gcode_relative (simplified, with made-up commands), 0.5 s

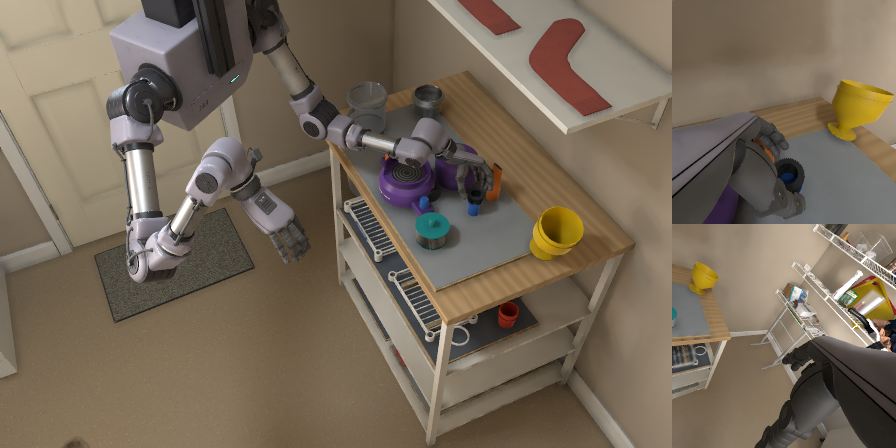R 449 -260 365, 0 0 -100, 100 0 0, 96, tips 15 -12 123, 26 105 124, 5 106 125, -16 106 122, -40 102 103. L 667 326 102, 42 -28 -86, -56 -83 0, 61, tips 15 -10 125, 24 -86 126, 5 -85 125, -14 -85 122, -35 -82 110. Base. Camera 1089 -955 1464, -38 54 -75, 84 54 -4

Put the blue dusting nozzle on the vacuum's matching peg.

T2 G91 G1 X0.6 Y0.1 Z-22.9 A0.0 B0.0 C0.0 S22.3
T2 M100 (thumb) 0.0 -7.9 0.5
T2 M100 (index) -1.4 11.6 0.1
T2 M100 (middle) 0.0 11.8 0.1
T2 M100 (ring) 0.4 11.9 0.1
T2 M100 (little) 2.6 10.7 0.5
